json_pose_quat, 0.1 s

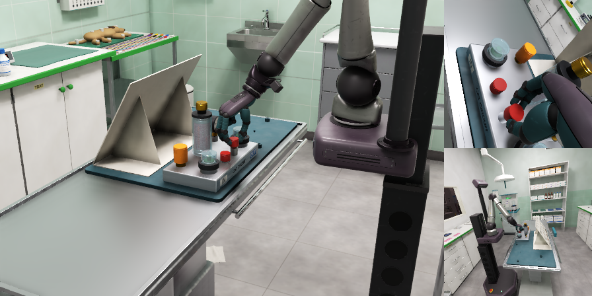R 377 127 101, 0 0 -100, 76 65 0, 20, tips 15 29 124, 24 65 125, 6 65 125, -10 43 56, -22 42 51. Base. Camera -77 1448 635, 32 -87 -37, -94 -35 0
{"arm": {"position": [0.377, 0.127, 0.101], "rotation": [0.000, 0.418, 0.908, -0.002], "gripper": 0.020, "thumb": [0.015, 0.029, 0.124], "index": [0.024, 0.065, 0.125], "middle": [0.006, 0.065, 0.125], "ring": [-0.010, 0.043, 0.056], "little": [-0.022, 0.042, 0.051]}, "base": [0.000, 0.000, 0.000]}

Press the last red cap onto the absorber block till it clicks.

{"arm": {"position": [0.377, 0.127, 0.092], "gripper": 0.005, "thumb": [0.018, 0.054, 0.115], "index": [0.021, 0.051, 0.120], "middle": [0.006, 0.053, 0.120], "little": [-0.021, 0.041, 0.051]}}
